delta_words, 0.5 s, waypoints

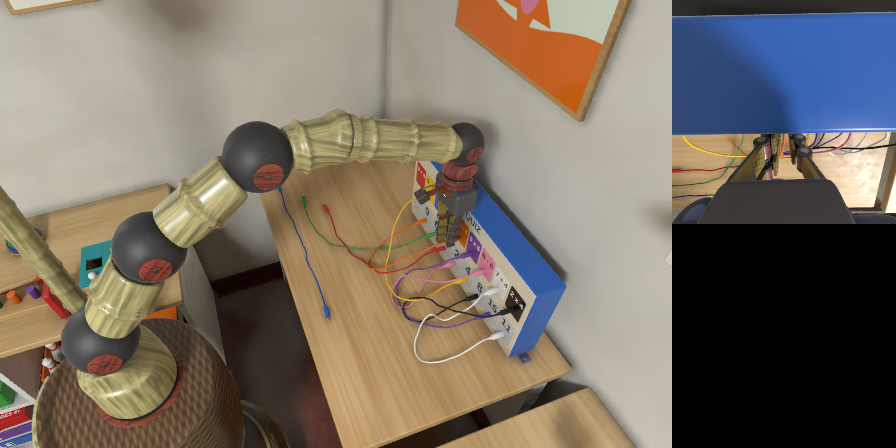R 223 826 726, 2 100 1, 35 0 -94, 11. Camera 989, -4 72 69, 100 6 0

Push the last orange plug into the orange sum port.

R right 9 up 2 away 3 tipright 1 close 11
